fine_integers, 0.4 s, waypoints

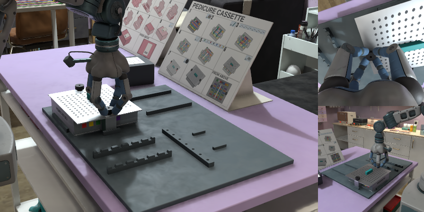R 423 -21 82, 0 0 -100, 86 52 0, 21, tips 0 -21 156, 20 0 156, 0 19 156, -20 0 156. Base. Camera -19 -1006 544, 48 79 -39, 86 -51 2
42314,-2053,8234,15458,27327,3,2118,0,-2073,15557,1985,0,15629,0,1946,15572,-2016,0,15602,0,0,0

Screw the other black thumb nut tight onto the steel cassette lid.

42314,-2053,8234,25441,18473,88,633,0,-1249,15189,397,0,14843,0,542,14815,-495,0,14831,8,1,1
